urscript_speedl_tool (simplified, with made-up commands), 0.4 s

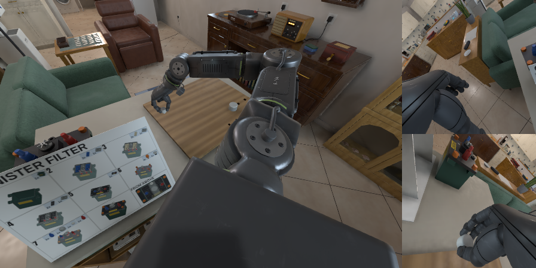R -158 422 465, 1 100 0, -100 1 -5, 14, tips 13 25 104, 22 50 105, 4 53 105, -8 35 47, -18 35 43. L -522 165 -83, 0 100 0, 89 0 -45, 81, tips 13 10 103, 18 -89 104, 3 -90 105, -11 -90 102, -24 -88 86. Base. Head -63 52. Camera 1409, 0 78 62, 100 0 0

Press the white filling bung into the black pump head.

right: speedl(in_tool([0.035, 0.227, -0.056, 0.00, 0.00, 0.00]), a=5)
right: rq_move(255)
right: set_thumb([0.000, 0.000, 0.000])
right: set_index([-0.001, -0.002, -0.001])
right: set_middle([0.000, 0.000, 0.000])
right: set_ring([0.000, 0.003, -0.002])
right: set_little([0.000, 0.000, 0.000])
left: speedl(in_tool([0.000, 0.000, 0.000, 0.00, 0.00, 0.00]), a=5)
left: rq_move(0)
left: set_thumb([0.000, 0.000, 0.000])
left: set_index([0.000, 0.000, 0.000])
left: set_middle([0.000, 0.000, 0.000])
left: set_ring([0.000, 0.000, 0.000])
left: set_little([0.000, 0.000, 0.000])
set_base([0.000, 0.000, 0.000])
set_head([0.00, 0.00])
